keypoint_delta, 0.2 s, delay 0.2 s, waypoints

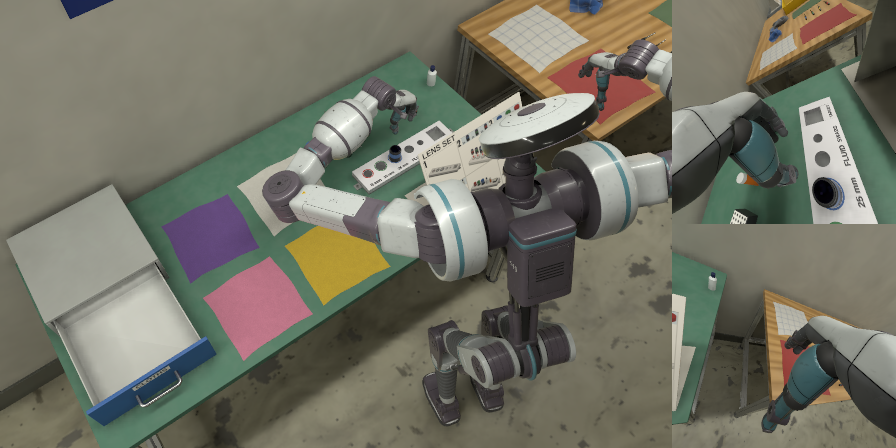R 745 1460 1404, 0 100 0, -14 0 99, 119, tips 21 -14 152, 30 130 154, 6 130 155. L 152 1615 1423, -1 100 -1, -62 -1 -78, 56, tips 22 -20 153, 30 -96 154, 6 -96 155. Base. Camera 1742, -4 85 53, 100 5 0

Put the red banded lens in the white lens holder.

R501500500499499499498500499t500500500i500500500 L526500572499502499505500506t500500500i500500500m500500500 B499500500
